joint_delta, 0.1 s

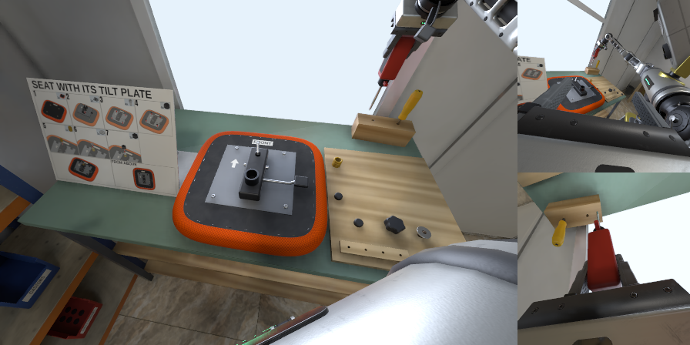R joints 88 67 -66 61 67 -83 22, 537 -599 306, 40 -25 -88, 53 85 0, 42. L joints 2 44 48 122 -41 92 -23, 277 279 416, 21 -98 -7, -96 -22 17, 110. Torso joints 467. Base. Head -21 50. Camera 112 -28 515, 60 -23 -77, -36 -93 0

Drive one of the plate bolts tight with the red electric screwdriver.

R491518514621513457560460 L500500501500500500500500 B500500500
